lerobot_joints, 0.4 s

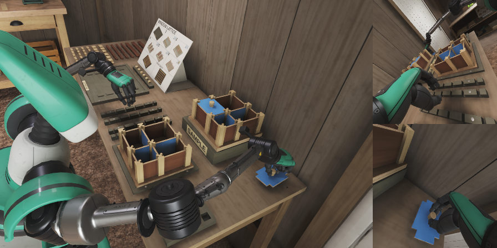R joints -41 144 54 63 100 -43 28, 790 -280 48, 12 1 -99, 99 0 12, 13, tips 14 32 124, 24 60 126, 6 59 125, -10 41 61, -21 40 55. L joints 1 74 49 127 122 -71 -30, 442 253 108, 17 -29 -94, -45 82 -34, 18, tips 15 -30 124, 24 -63 125, 7 -63 125, -10 -40 66, -22 -39 60. Torso joints 82. Base. Camera 190 -638 703, 42 67 -61, 87 -48 6
{"right_j1.pos": -41.3, "right_j2.pos": 143.6, "right_j3.pos": 53.8, "right_j4.pos": 63.4, "right_j5.pos": 99.5, "right_j6.pos": -42.8, "right_j7.pos": 27.5, "right_grip.pos": 14, "right_thumb_x.pos": 14.4, "right_thumb_y.pos": 31.7, "right_thumb_z.pos": 124.5, "right_index_x.pos": 23.8, "right_index_y.pos": 60.0, "right_index_z.pos": 126.0, "right_middle_x.pos": 6.2, "right_middle_y.pos": 59.2, "right_middle_z.pos": 124.9, "right_ring_x.pos": -9.7, "right_ring_y.pos": 40.8, "right_ring_z.pos": 60.8, "right_little_x.pos": -21.1, "right_little_y.pos": 40.0, "right_little_z.pos": 54.9, "left_j1.pos": 0.6, "left_j2.pos": 73.6, "left_j3.pos": 48.6, "left_j4.pos": 126.6, "left_j5.pos": 121.8, "left_j6.pos": -70.8, "left_j7.pos": -30.3, "left_grip.pos": 19, "left_thumb_x.pos": 15.1, "left_thumb_y.pos": -30.3, "left_thumb_z.pos": 124.4, "left_index_x.pos": 23.7, "left_index_y.pos": -63.3, "left_index_z.pos": 125.5, "left_middle_x.pos": 6.7, "left_middle_y.pos": -63.5, "left_middle_z.pos": 125.5, "left_ring_x.pos": -10.1, "left_ring_y.pos": -40.0, "left_ring_z.pos": 65.8, "left_little_x.pos": -21.6, "left_little_y.pos": -39.4, "left_little_z.pos": 59.6, "t1.pos": 82.1, "forward.pos": 0.0, "left.pos": 0.0, "turn_left.pos": 0.0}

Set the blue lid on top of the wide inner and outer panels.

{"right_j1.pos": -30.7, "right_j2.pos": 135.2, "right_j3.pos": 49.8, "right_j4.pos": 80.7, "right_j5.pos": 93.5, "right_j6.pos": -45.4, "right_j7.pos": 36.2, "right_grip.pos": 0, "right_thumb_x.pos": 15.9, "right_thumb_y.pos": 39.8, "right_thumb_z.pos": 122.7, "right_index_x.pos": 22.8, "right_index_y.pos": 54.0, "right_index_z.pos": 124.1, "right_middle_x.pos": 6.2, "right_middle_y.pos": 57.6, "right_middle_z.pos": 124.2, "right_ring_x.pos": -9.7, "right_ring_y.pos": 41.8, "right_ring_z.pos": 58.8, "right_little_x.pos": -20.9, "right_little_y.pos": 40.8, "right_little_z.pos": 53.4, "left_j1.pos": 0.6, "left_j2.pos": 73.7, "left_j3.pos": 48.5, "left_j4.pos": 126.5, "left_j5.pos": 121.8, "left_j6.pos": -70.8, "left_j7.pos": -30.3, "left_grip.pos": 19, "left_thumb_x.pos": 14.7, "left_thumb_y.pos": -30.8, "left_thumb_z.pos": 124.5, "left_index_x.pos": 23.6, "left_index_y.pos": -62.7, "left_index_z.pos": 125.5, "left_middle_x.pos": 6.7, "left_middle_y.pos": -63.2, "left_middle_z.pos": 125.5, "left_ring_x.pos": -10.2, "left_ring_y.pos": -40.0, "left_ring_z.pos": 66.0, "left_little_x.pos": -21.4, "left_little_y.pos": -39.1, "left_little_z.pos": 59.5, "t1.pos": 82.1, "forward.pos": 0.0, "left.pos": 0.0, "turn_left.pos": 0.0}
